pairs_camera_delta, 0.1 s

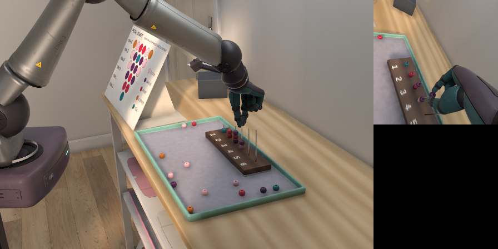R 151 -11 1260, 5 92 38, 55 -35 76, 3, tips 15 35 125, 16 60 126, 7 45 63, -10 43 56, -22 42 51. Camera 598, -5 -92 -39

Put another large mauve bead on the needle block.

position x=+0 y=+2 z=+0 rotation rx=+0.1 ry=+0.0 rz=+0.0 grip=-3 thumb thumb_x=+1 thumb_y=+11 thumb_z=-4 index index_x=+2 index_y=-10 index_z=-3 middle middle_x=+0 middle_y=+0 middle_z=+0 ring ring_x=+0 ring_y=+0 ring_z=+1 little little_x=+1 little_y=+0 little_z=+0
